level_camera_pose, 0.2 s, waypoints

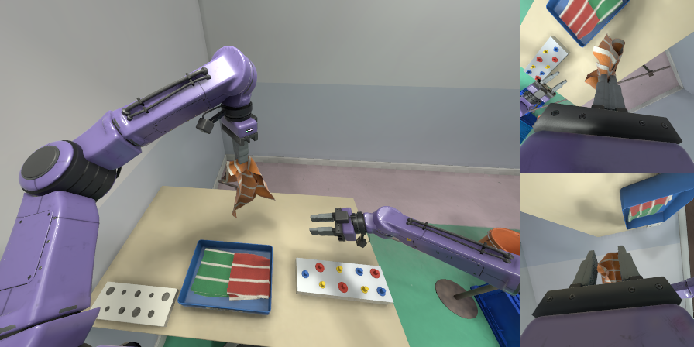R 188 549 311, -85 47 23, -26 0 -97, 39. L -52 307 381, 0 100 -1, -58 1 81, 3. Base. Head 3 44. Camera 1536, 0 70 72, 100 0 0
R547637328415547523474500403039 L487577345500600499442501581003 B500500500 E500500

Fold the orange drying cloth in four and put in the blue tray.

R546637328414545525474503404039 L487577345500600499442501581001
